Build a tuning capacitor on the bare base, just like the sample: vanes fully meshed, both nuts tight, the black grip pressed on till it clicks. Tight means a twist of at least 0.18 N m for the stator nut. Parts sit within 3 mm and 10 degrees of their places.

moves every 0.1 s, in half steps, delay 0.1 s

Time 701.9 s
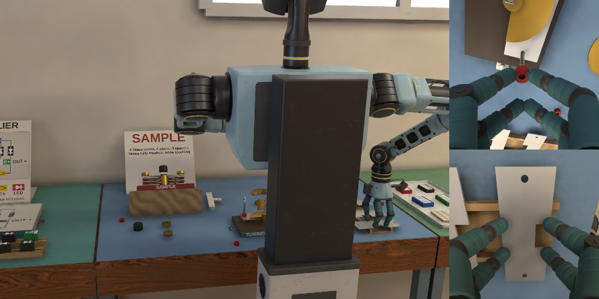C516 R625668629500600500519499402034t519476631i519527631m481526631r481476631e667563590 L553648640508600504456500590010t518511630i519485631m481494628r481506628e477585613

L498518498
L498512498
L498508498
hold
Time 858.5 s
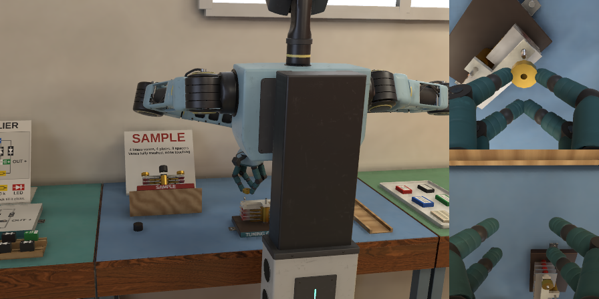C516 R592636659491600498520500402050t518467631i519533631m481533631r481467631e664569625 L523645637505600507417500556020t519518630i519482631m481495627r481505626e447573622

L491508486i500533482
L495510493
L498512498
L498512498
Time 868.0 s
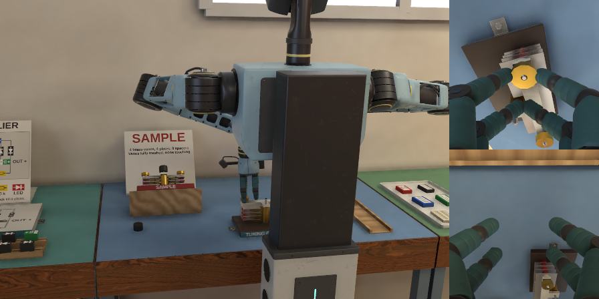C516 R592636659491600498520500402050t518467631i519533631m481533631r481467631e664569625 L524650630508600499517500598020t519518631i519482631m481494627r481506626e448568623

L486498479500654500500e512466513
L483498482500654500500e514466513
L478498486500654500500
L478498489500652500500
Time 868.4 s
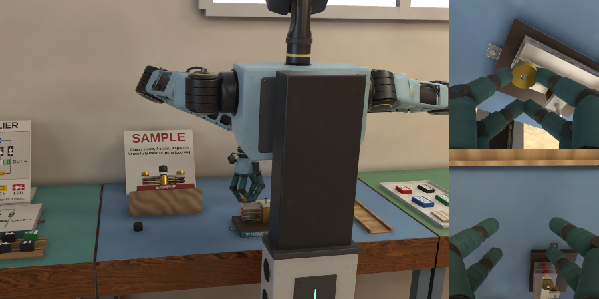C516 R592636659491600498520500402050t518467631i519533631m481533631r481467631e664569625 L522650627505600493586500552020t519518631i519482631m481494627r481506627e450563625

L477498493500652502500
L476498499500652502500
L477498504500652500500e518468510
L478498508500652500500e520464510
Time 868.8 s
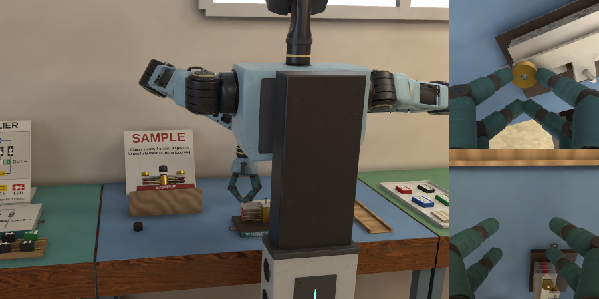C516 R592636659491600498520500402050t518467631i519533631m481533631r481467631e664569625 L518650627497600492595500470020t519518631i519482631m481494627r481506627e453558627

L481498513500652500500
L485498515500652500500
L488498518500654500500
L494498519500654500500
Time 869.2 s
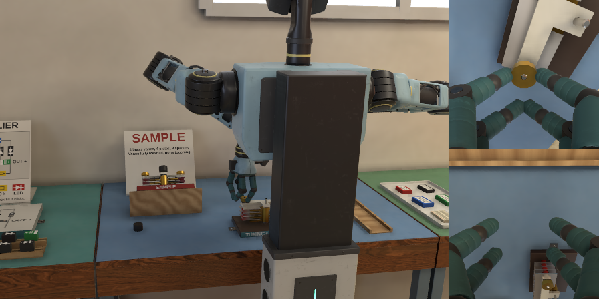C516 R592636659491600498520500402050t518467631i519533631m481533631r481467631e664569625 L515650629492600496541500409020t519518631i519482631m481494627r481506627e456553629

L498498520502654500500
L502498519502652500500e521464506
L507498518500652500500
L511498514500652500500
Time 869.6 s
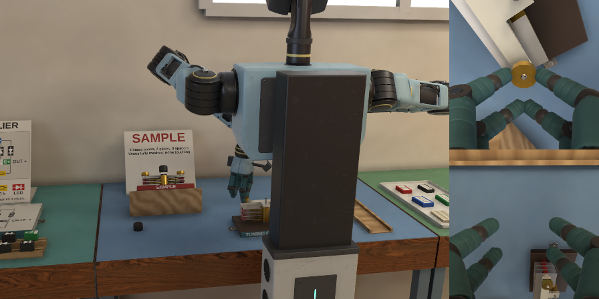C516 R592635659491600498520500402050t518467631i519533631m481533631r481467631e664569625 L515650633492600504458500409020t519518631i519481631m481494627r481506627e459549630

L514498513500648500500
L515498509500630500500
L513498505500602500500
L508498502502564500500
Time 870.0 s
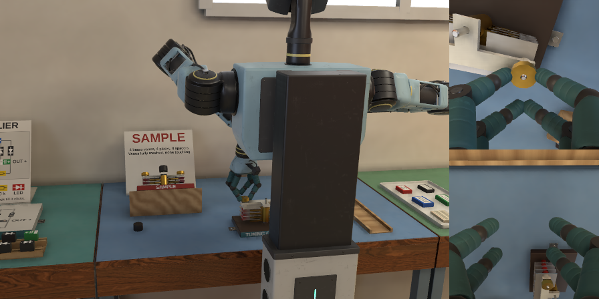C516 R592636659491600498520500402050t518467631i519533631m481533631r481467631e664569625 L518650635497600508406500466020t519518631i519481631m481494627r481506627e463544630

L502498498502534500500
L500498498
hold
hold
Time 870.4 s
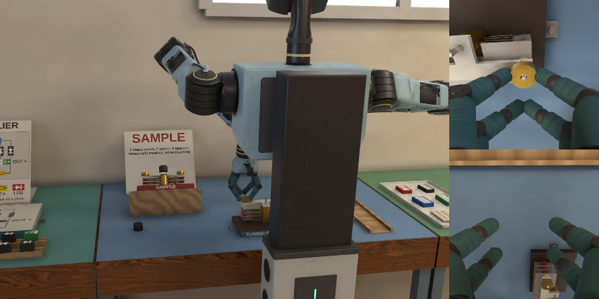C516 R592636659491600498520500402050t518467631i519533631m481533631r481467631e664569625 L519650635499600509401500486020t519518631i519481631m481494627r481506627e464543631

hold
L498498498500498500500t500492498i500513496m500504498r500496498
L498498498500492500500t500501500i500501500m500499500r500499500
L494498497500472500500t500502500i500498500m500498500r500502500
L491498496500448500500t500504499i500496499m500496500r500504500
L487498493498414500500t500507500i500493500m500490502r500511502
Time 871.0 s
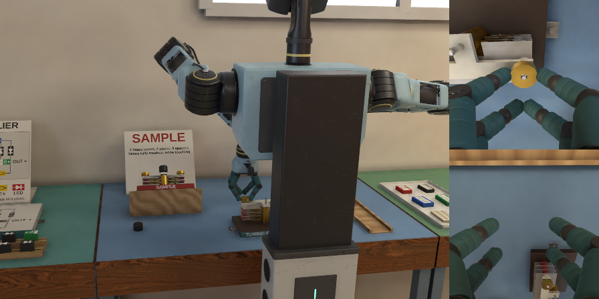C516 R592635659491600498520500402050t518467631i519533631m481533631r481467631e664569625 L518650635498600509402500482024t519520631i519480632m481492627r481507627e464543631

L484500489500386500500t500507500i500494499m500487503r500514503e480520498
L483500484500366498500t500503500i500497499m500487503r500513503e478524496
L483500482500356500500i500500499m500491502r500510502e478522496
L488500479500354500500t500499500i500501500m500494501
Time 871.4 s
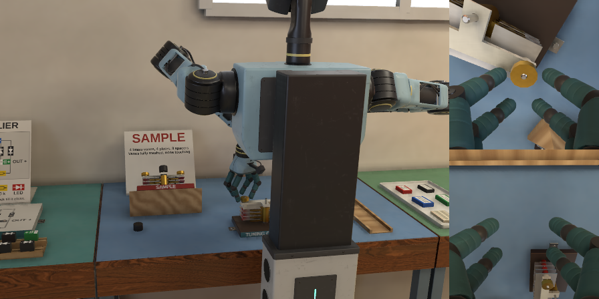C516 R592635659491600498520500402050t518467631i519533631m481533631r481467631e664569625 L516650634494600507426500433036t519526631i519474631m481481629r481519629e461546630

L492500478500352500500m500496501r500504501
L496500477500352500500
L501500476500352500500
L505500476500354500500
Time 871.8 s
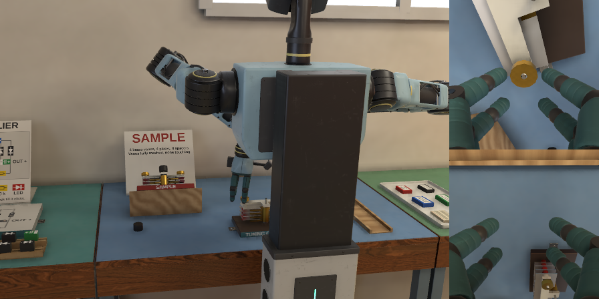C516 R592636659491600498520500402050t518467631i519533631m481533631r481467631e664569625 L515650631491600500499500400034t519525631i519475631m481476631r481524631e458550629

L508500479500354500500e481524492
L512500480500354500500
L515500485500352500500
L519500487500352500500
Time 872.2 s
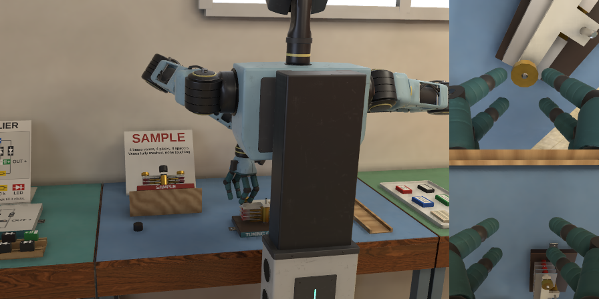C516 R592636659491600498520500402050t518467631i519533631m481533631r481467631e664569625 L516650628494600494572500431034t519525631i519475631m481475631r481525631e455555628

L520500492500352500500
L519500496500352500500
L520500500500352500500e485524491
L517500505500352500500e486526489
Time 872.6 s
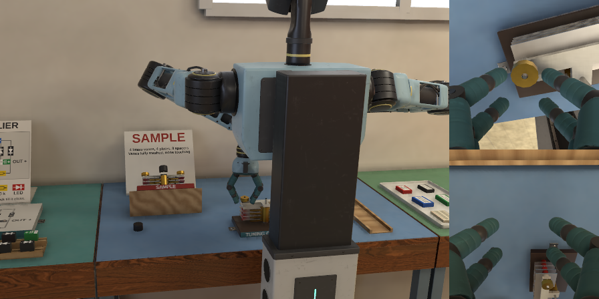C516 R592635659491600498520500402050t518467631i519533631m481533631r481467631e664569625 L520650626501600491600500506034t519525631i519475631m481475631r481525631e452560626

L518498510502354500500e486528489
L514498513500354500500e486530487
L511500516500352500500e488532487
L507500518500352500500e488530487
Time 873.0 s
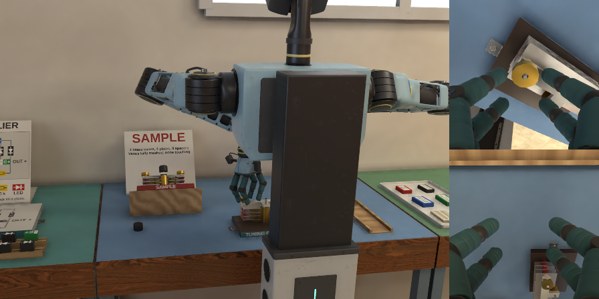C516 R592635659491600498520500402050t518467631i519533631m481533631r481467631e664569625 L523650628506600495564500577034t519525631i519475631m481475631r481525631e449564625

L502500519500352500500e486528487
L498500520502352498500
L494500519502352500500
L491500517502352500500
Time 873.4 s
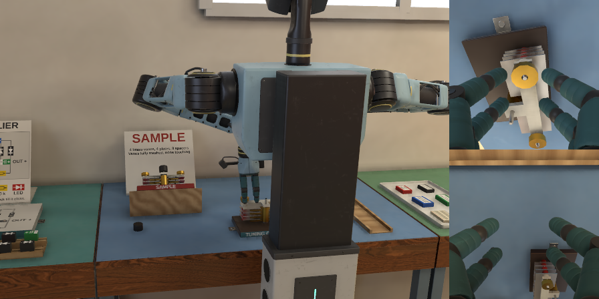C516 R592636659491600498520500402050t518467631i519533631m481533631r481467631e664569625 L524650631508600501487500599034t519525631i519475631m481475631r481525631e448569623

L487500516500356500500e493530486
L486500511500376498500
L488500508500402498500
L491500502500438500500
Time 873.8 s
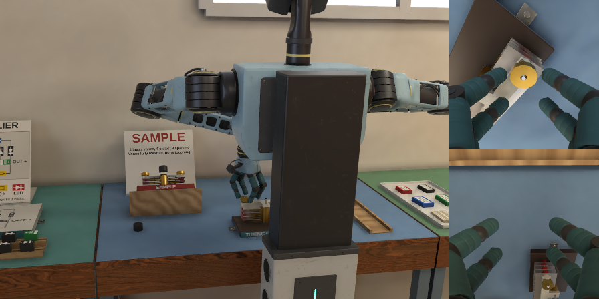C516 R592635659491600498520500402050t518467631i519533631m481533631r481467631e664569625 L522650634505600507420500561034t519525631i519475631m481475631r481525631e446574620

hold
L498500500502488500500
L498498498
hold
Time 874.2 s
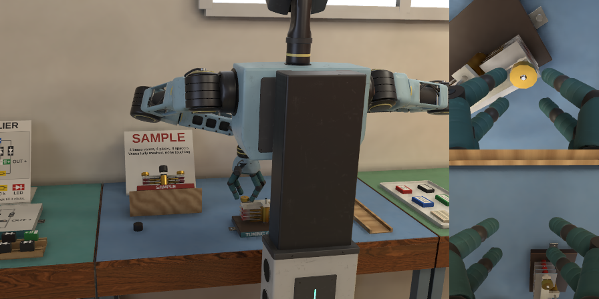C516 R592635659491600498520500402050t518467631i519533631m481533631r481467631e664569625 L521650635503600508407500537034t519525631i519475631m481475631r481525631e446576619

L498498498500500500500
Lt500489500i500512500m500511500r500489500
L500500498500502500500
L500500498500504500500t500489500i500512500m500512500r500489500
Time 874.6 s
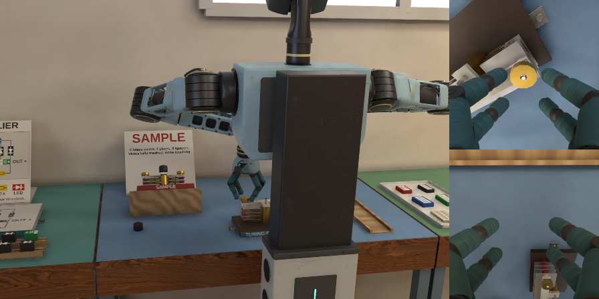C516 R592635659491600498520500402050t518467631i519533631m481533631r481467631e664569625 L521650635503600508407500537025t519521631i519479631m481479631r481521631e446576619

Lt500499499i500504498m500502499r500498499
L501500496500514500500t500493496i500513494m500507496r500493496
L503500494500536500500t500488494i500521490m500514492r500486492
L507500493500568500500t500486494i500523490m500516492r500484492e502482509
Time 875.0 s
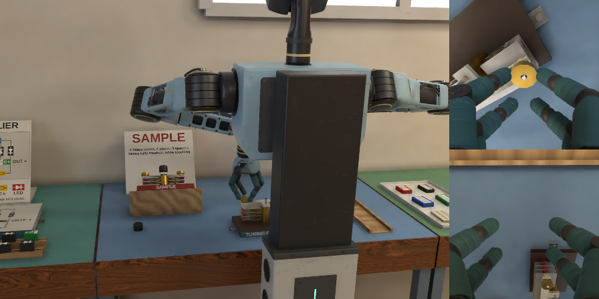C516 R592635659491600498520500402050t518467631i519533631m481533631r481467631e664569625 L521650635503600508408500539022t519519631i519481631m481486630r481514630e446576619

L511498488500602500500t500485495i500524490m500513494r500487494e506472513
L511498484500626500500e507466516
L510498480500640500500e509464516
L507498477500646500500i500523490
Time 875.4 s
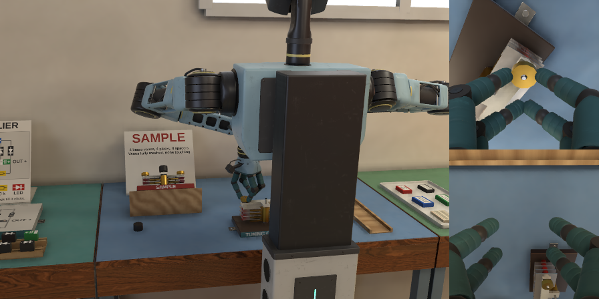C516 R592636659491600498520500402050t518467631i519533631m481533631r481467631e664569625 L523650634507600506436500577020t519518630i519482631m481494626r481506626e447573621

L503498476500648500500
L499498475500648500500
L494498476500646500500e510470512
L490498478500646500500e512468513
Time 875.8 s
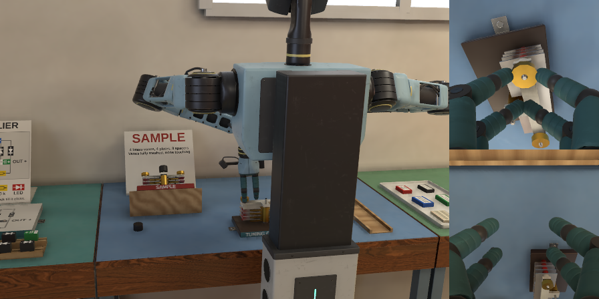C516 R592636659491600498520500402050t518467631i519533631m481533631r481467631e664569625 L524650630509600499512500599020t519518631i519482631m481494626r481506626e448568623

L486498479500646500500e512466513
L483498482500648500500e516466513
L480498486500648500500e518466514
L478498489500648500500
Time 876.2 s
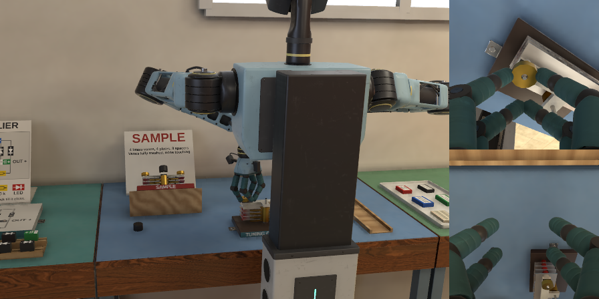C516 R592636659491600498520500402050t518467631i519533631m481533631r481467631e664569625 L522650627505600493580500559020t519518631i519482631m481494626r481506626e450563625

L477498493500648500500
L476498499500648502500
L477498504500648502500
L480498506500648500500e520470510
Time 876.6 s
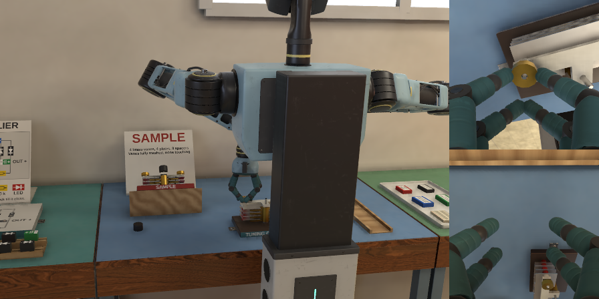C516 R592636659491600498520500402050t518467631i519533631m481533631r481467631e664569625 L518650626499600492598500482020t519518631i519482631m481494626r481506626e452558627

L482498511500648500500e520466510
L485498513500648500500
L489498516500648500500
L493498517500646500500
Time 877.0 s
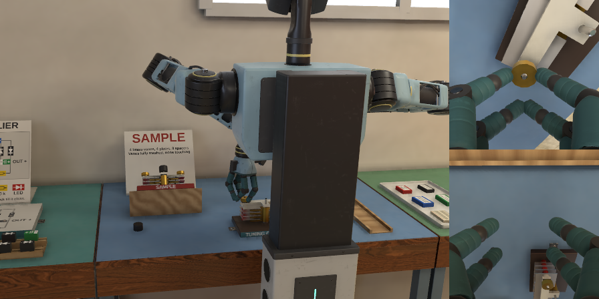C516 R592635659491600498520500402050t518467631i519533631m481533631r481467631e664568625 L515650629492600496544500410020t519518631i519482631m481494626r481506626e457552629

L497498518500646500500
L500498518502648500500
L505498517502648500500
L509498516500648500500e524468505
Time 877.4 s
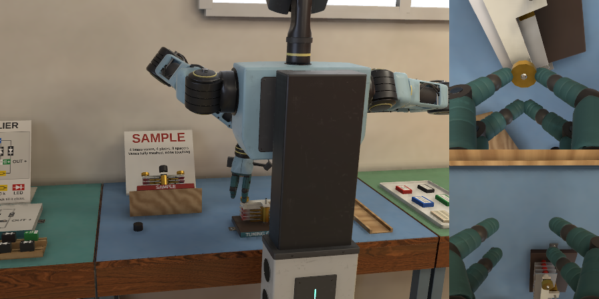C516 R592636659491600498520500402050t518467631i519533631m481533631r481467631e664569625 L515650632492600502475500403020t519518631i519481631m481494626r481506626e459549630

L514498513500648500500e528466503
L515498509500636500500
L513498505500614500500
L510498502500580500500
